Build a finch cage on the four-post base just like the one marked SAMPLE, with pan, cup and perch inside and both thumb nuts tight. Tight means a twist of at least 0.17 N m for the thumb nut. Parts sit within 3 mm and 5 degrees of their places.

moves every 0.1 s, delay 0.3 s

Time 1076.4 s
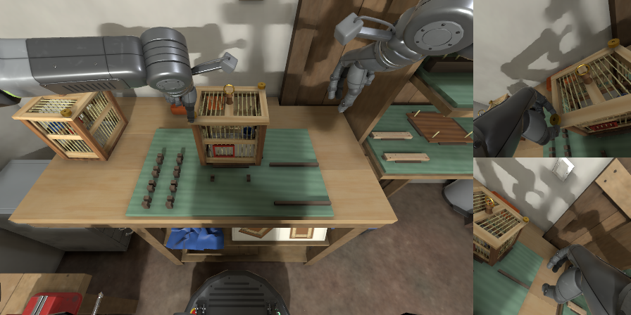C552 R557567343500600500500500600030t515524625i524569625m506569625r490540566l479539560e623528273 L470584353500600504526504404010t512472624i517438625m507455570r490459562l479459556e401533300 E500550

Lt501483497i500515495
Lt503483497i500515495
Lt497497500i503503500
Lt496501500i504499500
Li504498500
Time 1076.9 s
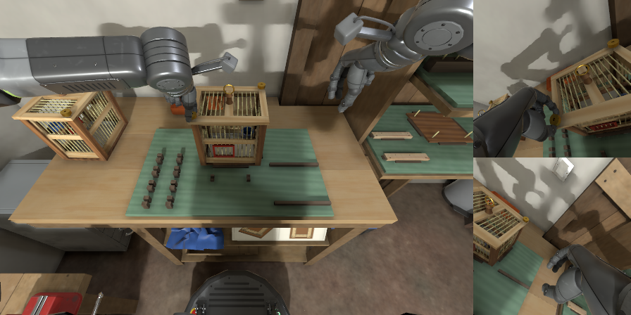C552 R557567343500600500500500600030t515524625i524569625m506569625r490540566l479539560e623528273 L470584353500600504526504404004t503467624i525442625m507455570r490459562l479459556e401533300 E500550

Lt500504500i501496500
Lt506507500i495493500
Lt512508500i488493500
Lt514506500i487495500
Lt510501499i491500499
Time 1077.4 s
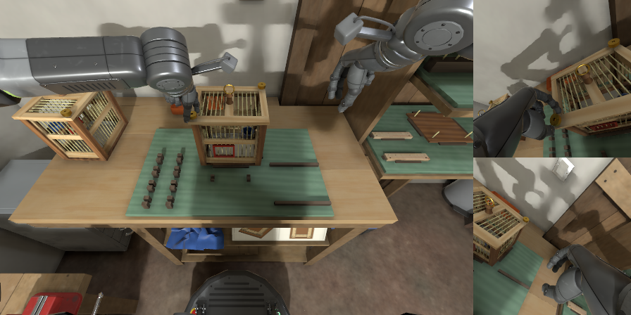C552 R557567343500600500500500600030t515524625i524569625m506569625r490540566l479539560e623528273 L470584353500600504526504404007t500469624i530440626m507455570r490459562l479459556e401533300 E500550

Lt505493498i497507498
Lt502486498i500514497
Lt501485497i501515497
Lt498486497i502514496
Lt497486497i503514496
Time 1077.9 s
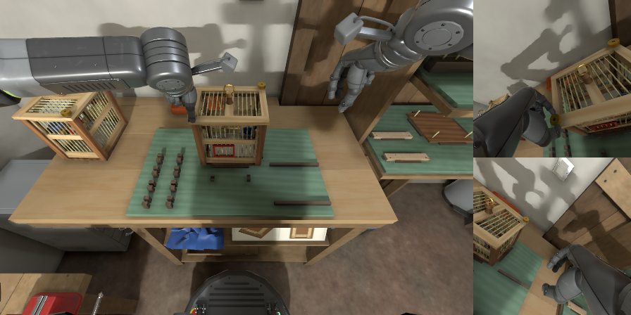C552 R557567343500600500500500600030t515524625i524569625m506569625r490540566l479539560e623528273 L470584353500600504526504404012t515473624i516437625m507455570r490459562l479459556e401533300 E500550

Lt497485497i504514496
Lt498484497i504515496
Lt499483496i504515495
Lt499483497
Lt501483497i501516495
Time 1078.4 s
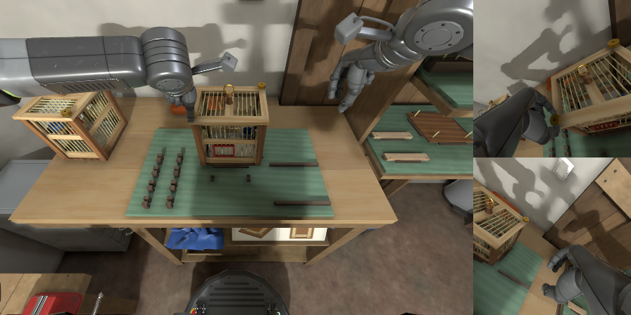C552 R557567343500600500500500600030t515524625i524569625m506569625r490540566l479539560e623528273 L470584353500600504526504404010t511472625i518438626m507455570r490459562l479459556e401533300 E500550

Lt502483497
Li498515495
Lt497499500i503500500
Lt496502500i505498500
Lt498503500i503496500
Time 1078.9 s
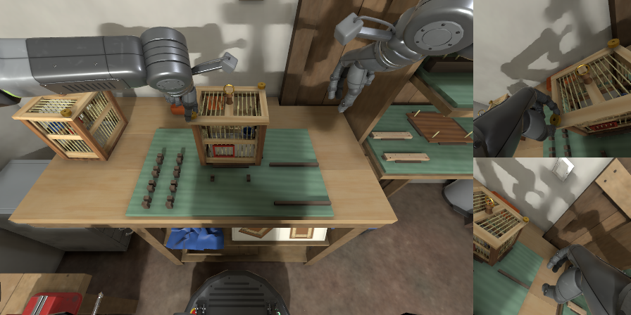C552 R557567343500600500500500600030t515524625i524569625m506569625r490540566l479539560e623528273 L470584353500600504526504404003t503467624i527442625m507455570r490459562l479459556e401533300 E500550

Lt503506500i497494500
Lt510508500i490493500
Lt514507500i487494500
Lt511503500i489498500
Lt507496499i495505499
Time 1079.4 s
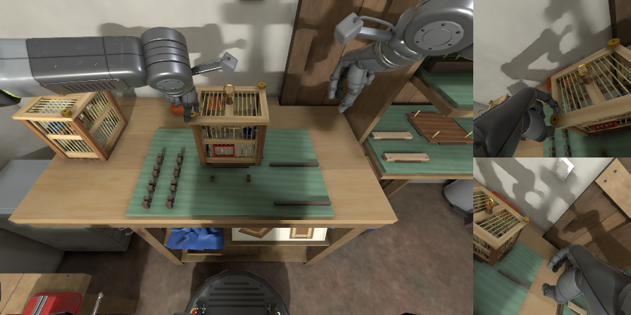C552 R557567343500600500500500600030t515524625i524569625m506569625r490540566l479539560e623528273 L470584353500600504526504404009t501471624i528438625m507455570r490459562l479459556e401533300 E500550

Lt503488498i499512497
Lt502485497i501515496
Lt499486497i502514496
Lt498486497
Lt498486497i504514496
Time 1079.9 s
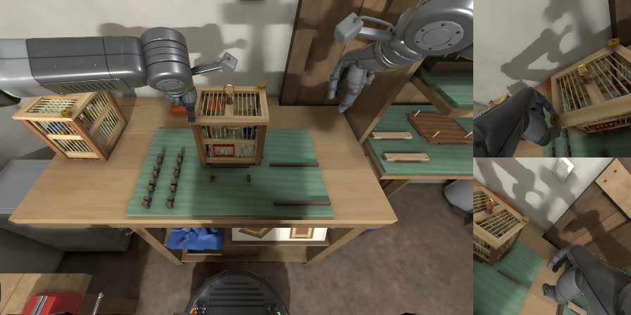C552 R557567343500600500500500600030t515524625i524569625m506569625r490540566l479539560e623528273 L470584353500600504526504404011t514472624i516437625m507455570r490459562l479459556e401533300 E500550

Lt498485497
Lt498484497i504515496
Lt499483497
Lt499483497i502516495
Lt501483497
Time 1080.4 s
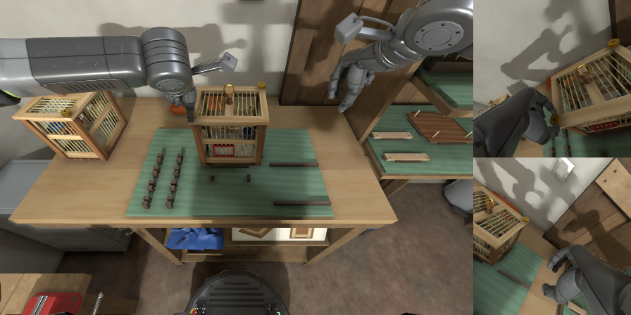C552 R557567343500600500500500600030t515524625i524569625m506569625r490540566l479539560e623528273 L470584353500600504526504404010t511471624i519438625m507455570r490459562l479459556e401533300 E500550

Lt503483497i499516495
Lt497498500i503502500
Lt496501500i505499500
Lt496502500
Lt500504500i499496500
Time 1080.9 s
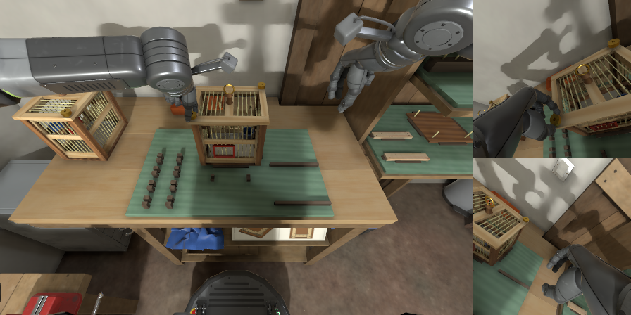C552 R557567343500600500500500600030t515524625i524569625m506569625r490540566l479539560e623528273 L470584353500600504526504404003t503467624i527442626m507455570r490459562l479459556e401533300 E500550

Lt507507500i493493500
Lt513508500i487493500
Lt514506500i488495500
Lt509499499i492501499
Lt505491498i498509498
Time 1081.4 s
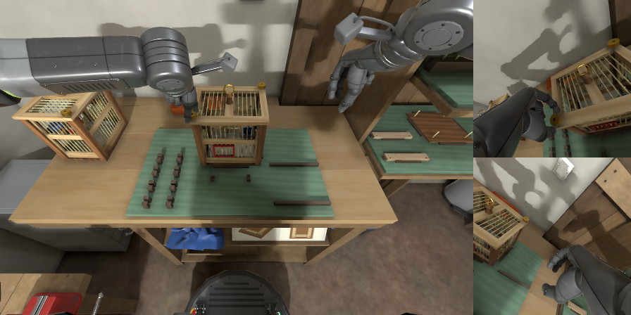C552 R557567343500600500500500600030t515524625i524569625m506569625r490540566l479539560e623528273 L470584353500600504526504404011t504472625i526436626m507455570r490459562l479459556e401533300 E500550

Lt502485497i501515497
Lt498485497i502515496
hold
Li503514496
Lt498485497i504514496
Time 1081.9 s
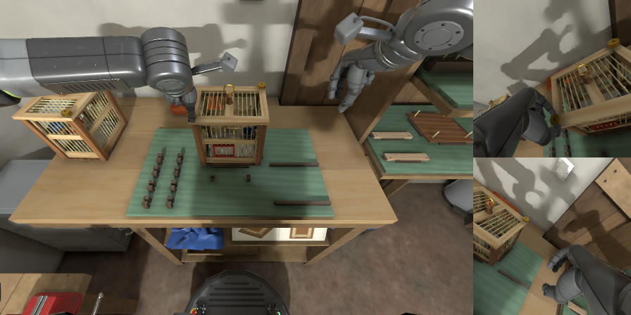C552 R557567343500600500500500600030t515524625i524569625m506569625r490540566l479539560e623528273 L470584353500600504526504404011t515472624i516438625m507455570r490459562l479459556e401533300 E500550

Lt498484497
Lt499483497i503515495
Lt500483497i502515495
Lt501483497i501515495
Lt502483497i499515495
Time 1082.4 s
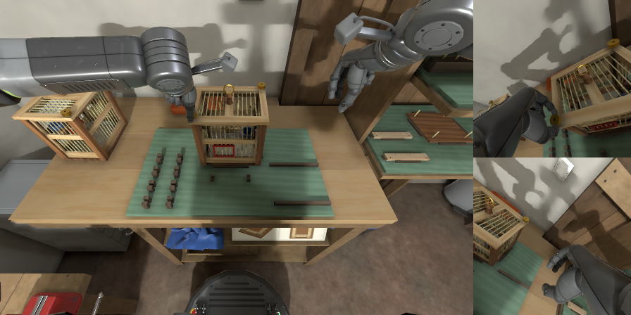C552 R557567343500600500500500600030t515524625i524569625m506569625r490540566l479539560e623528273 L470584353500600504526504404009t509471625i520439626m507455570r490459562l479459556e401533300 E500550

Lt497497500i503503500
Lt496500500i504500500
Lt496502500i505498500
L499500499t499503500i502497500
Lt505506500i496494500
